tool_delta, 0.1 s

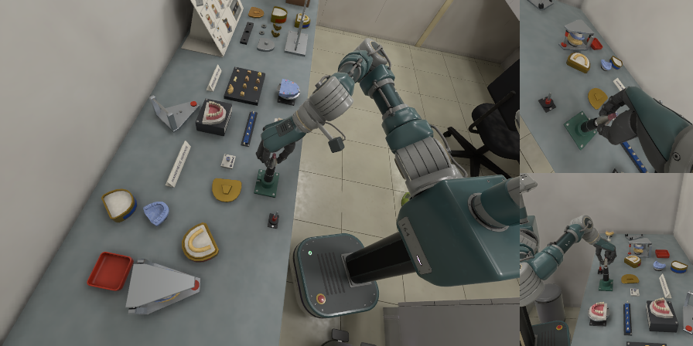R 93 553 355, 0 100 0, -97 0 -24, 13, tips 15 30 124, 23 59 126, 7 59 125, -10 42 56, -22 42 51. Base. Camera 693, 9 87 49, 99 -10 0

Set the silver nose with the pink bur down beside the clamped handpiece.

R499500500500500500487t503526490i497484494m498488494r500500500l500500500 B500500500
